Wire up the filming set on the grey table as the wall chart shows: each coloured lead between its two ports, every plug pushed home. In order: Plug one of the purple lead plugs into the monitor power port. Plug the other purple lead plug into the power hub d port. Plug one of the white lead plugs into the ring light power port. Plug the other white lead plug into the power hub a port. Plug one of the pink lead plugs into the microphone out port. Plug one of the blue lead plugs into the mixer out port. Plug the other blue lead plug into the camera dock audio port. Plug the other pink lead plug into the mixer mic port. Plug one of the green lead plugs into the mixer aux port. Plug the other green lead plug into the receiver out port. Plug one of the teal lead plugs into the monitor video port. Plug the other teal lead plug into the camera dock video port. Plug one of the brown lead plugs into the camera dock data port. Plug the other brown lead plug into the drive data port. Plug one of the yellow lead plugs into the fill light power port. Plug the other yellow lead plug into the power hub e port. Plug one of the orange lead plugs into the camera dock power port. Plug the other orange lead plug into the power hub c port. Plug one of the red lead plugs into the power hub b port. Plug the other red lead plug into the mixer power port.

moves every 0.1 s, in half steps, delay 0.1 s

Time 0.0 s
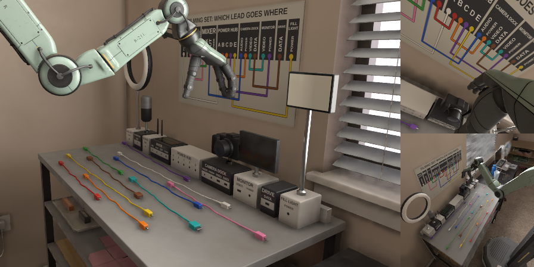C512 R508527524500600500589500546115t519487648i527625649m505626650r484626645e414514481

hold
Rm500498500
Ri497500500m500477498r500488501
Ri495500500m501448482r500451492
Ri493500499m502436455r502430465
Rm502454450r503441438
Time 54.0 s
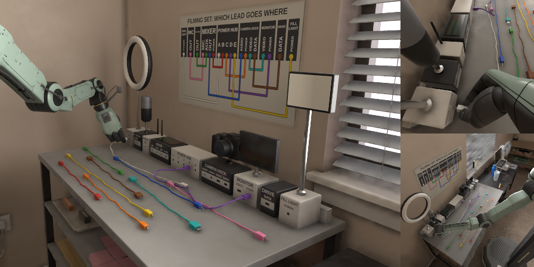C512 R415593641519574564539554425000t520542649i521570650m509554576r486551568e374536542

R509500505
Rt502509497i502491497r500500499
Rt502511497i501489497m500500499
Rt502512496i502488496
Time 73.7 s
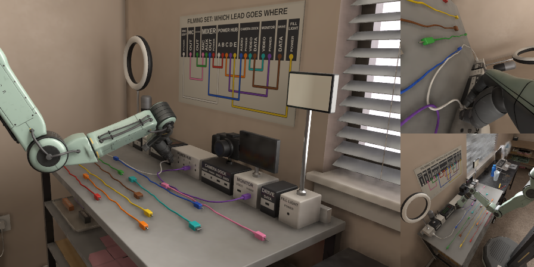C512 R474592567539582542438490578001t519542649i521570651m508554576r486552568e401565483

R500496500t500499500
R497494499i500501500
R494490496t500498500i500503500
R491486493t500496499i499505499m500499503r500499503
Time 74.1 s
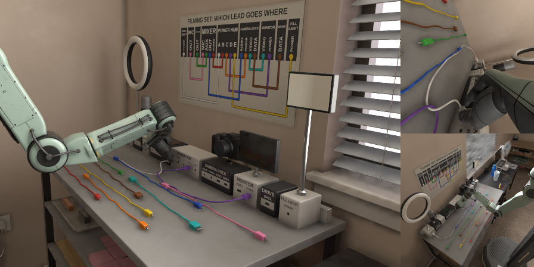C512 R473591567539582542438490578004t519540649i522572651m508554576r486552568e400566483

R487484490t500497499i499503499m500500505r500497507
R487484490t500499499m500497507r500497508
R489486489m500499508r500498507
R495488483497506503500i500499500m499501505r500500505
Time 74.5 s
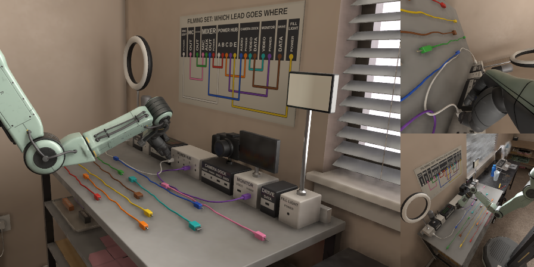C512 R471588565539582542438490578007t519537648i521575650m509552582r487548575e399566482

R503492475493514509500m499501505
R508494471490520513500r500500502
R509492468488524513500m500500503
R509492468488526518500
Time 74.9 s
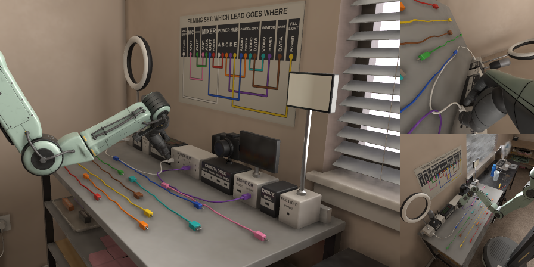C512 R472586559537587532448491585006t519538648i521574650m508552588r487548579e398567480

R510494470487528520500
R510496470487528520500m500500501
R510494472488528520500
R511494474490528519500
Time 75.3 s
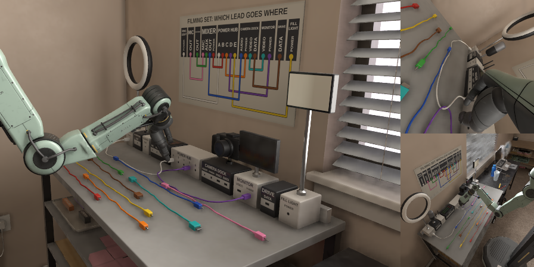C512 R473585551529594517469493595007t519538648i521574650m508552589r487548579e400566480

R512496476493528520500
R511498474494528522500
R511498474494530522500
R512498476495530521500
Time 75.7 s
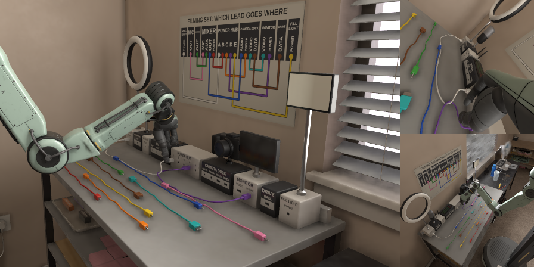C512 R475584544513599505495495600007t519538648i521574650m508552590r487548579e403565480

R512498476497528520500
R511500474498528522500
R510502472500528522500
R510502472502528521500
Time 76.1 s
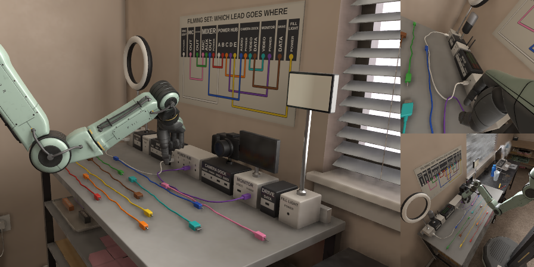C512 R477584538497600503518497598007t519538648i521574650m508552590r487548579e405564478

R511500474503528523500
R511500474503530523500
R512502471504530520500
R511504468506528519500
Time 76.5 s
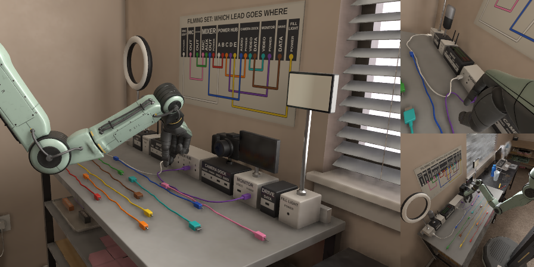C512 R479585533483598508537499593007t519538648i521574650m508552590r487548579e407564476

R511504468508528520500
R511504468508530520500
R512504465509530518500
R511506463511528517500
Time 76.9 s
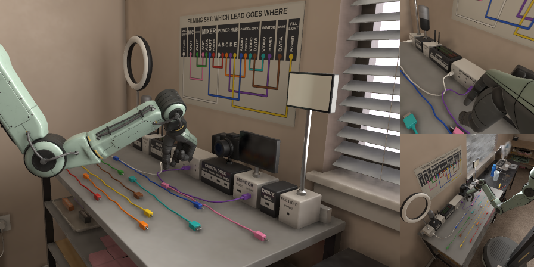C512 R481585526471594519557501582007t519538648i521574650m508552590r487548579e406565472

R512506461511528517500
R512508459511526517500
R512508459510524513500
R512508459507516508500
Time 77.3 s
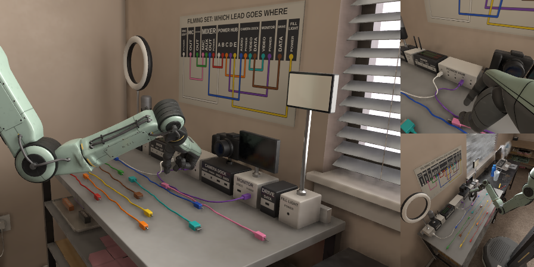C512 R483587518464587534573503568007t519538648i521574650m508552590r487548579e404566467

R511506463503506503500
R506504478
hold
hold
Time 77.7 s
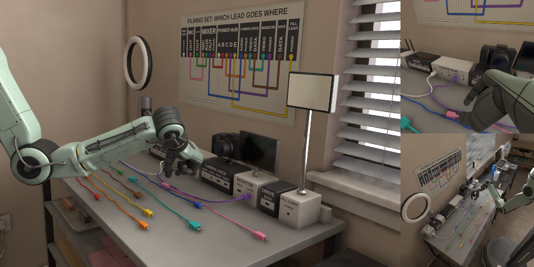C512 R485588512464585538576503565007t519538648i521574650m508552590r487548579e403567464

hold
R489510511
R478522521
R474530527
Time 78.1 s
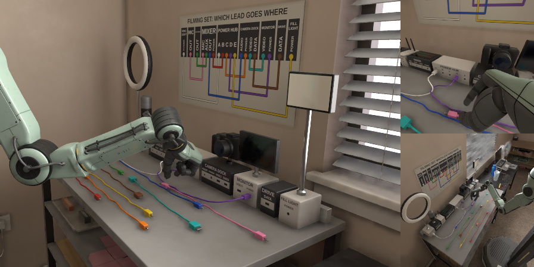C512 R483590514464585538576503565007t519538648i521574650m508552590r487548579e401568464

R477530524
R485530517
R492528507
R497524503
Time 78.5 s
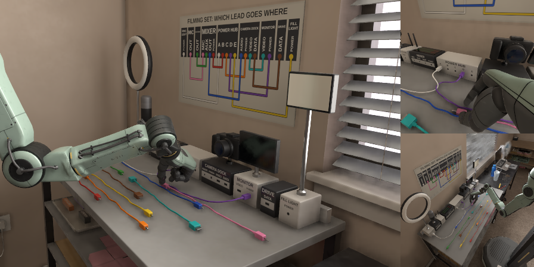C512 R479596518464585538576503565007t519538648i521574650m508552590r487548579e397569465

R498518501
R498510501
hold
Rt500502500i500497500
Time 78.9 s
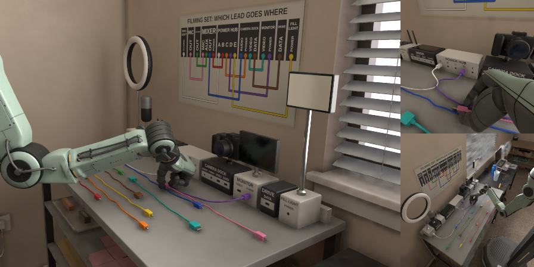C512 R479599518464585538576503565006t519538648i521574650m508552590r487548579e396570465

R500502500t501506499i501494499m500500497r500501497
Rt501509498i501491497m500499496r500500496
Rt501512497i502488496
Rt501510497i502491497m500500496r500500497
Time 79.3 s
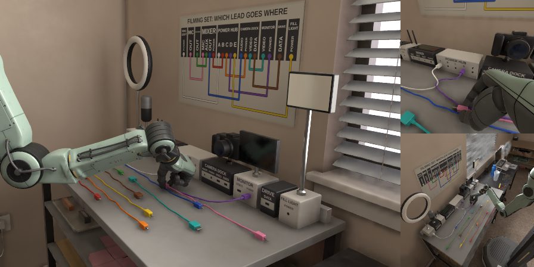C512 R479599518464585538576503565000t520541648i522569649m508552586r487548576e395570465

Rt500505499i501496499m500500496r500500497
Rt500503499i500497499m500500496r500500497
Rm500500496r500501497
Rt500504499m500500496r500501497
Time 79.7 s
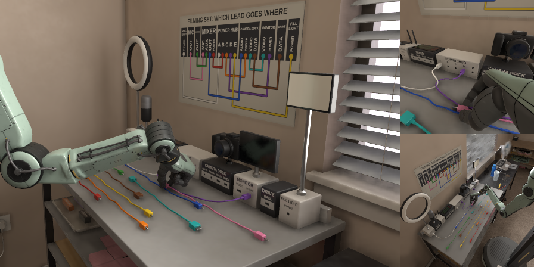C512 R479599518464585538576503565000t520541648i522570649m508552582r487548573e396570465

R500498500
R500486500m500501498r500501498
R499470503
R493454514
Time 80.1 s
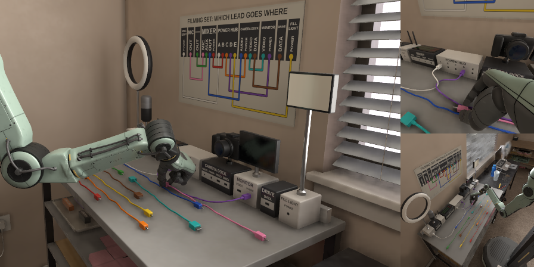C512 R479596518464585538576503565001t520541648i522570649m508553578r487550570e396570465

R482446526
R469448547r500501500
R456456567t500506498i501494498m500501499r500501499
R447474579t500508498i501493498m500501498
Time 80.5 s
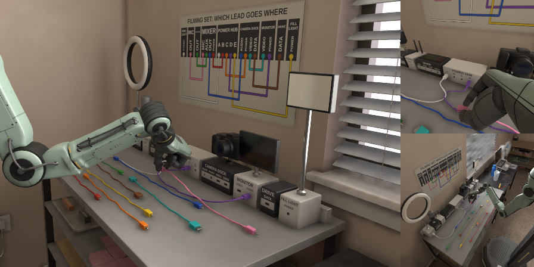C512 R474586526465586538576503565001t520541648i522570649m508553578r487551569e396570467

R444490582t501509498i502491498
R443498585t501510497i501490497r500500499
R443500585t502511497i502488496
R443500585
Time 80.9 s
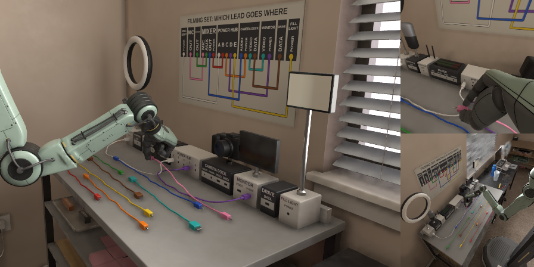C512 R461583545464586537576503565000t519542648i522569650m508554576r487551568e389571472

R443500583t501512497i502488496
R443500583
R443500585
R444500587
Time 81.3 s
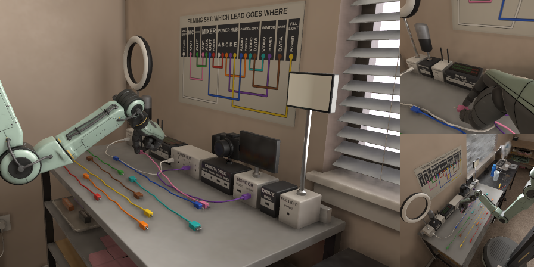C512 R449583564464586537576503565000t519542648i522569650m508554576r487551568e384572476

R444500587
R445502584
R446502582500502500500
R456502567500512500500
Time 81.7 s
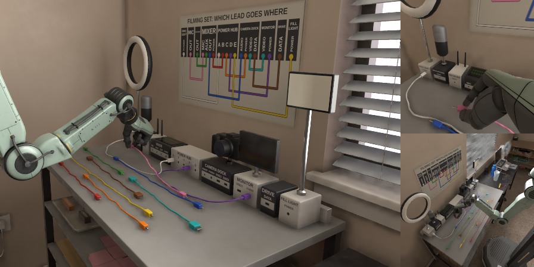C512 R435584586464586537576504564000t519543648i522569650m508554576r487551568e382571484

R468502549501524502500
R475502536499532503500
R480500525498534501500
R484500519498536501500
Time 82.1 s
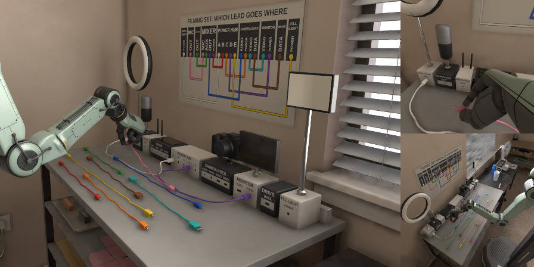C512 R430584594471586543587505549000t519543648i522569650m508554576r487551568e379571486

R486502519499536503500
R486502519501534502500
R485500517499534503500
R486500514499536503500
